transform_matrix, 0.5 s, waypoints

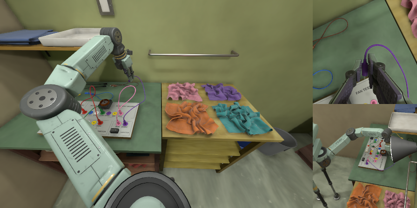R 863 39 177, 23 -18 -96, -62 -78 0, 13. Base. Camera 237 -15 511, 72 -13 -69, -18 -98 0
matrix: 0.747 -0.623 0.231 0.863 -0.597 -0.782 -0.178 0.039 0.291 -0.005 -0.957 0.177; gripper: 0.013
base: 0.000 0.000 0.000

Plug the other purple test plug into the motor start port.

matrix: 0.683 -0.240 0.690 0.817 -0.165 -0.971 -0.174 0.086 0.711 0.005 -0.703 0.174; gripper: 0.011
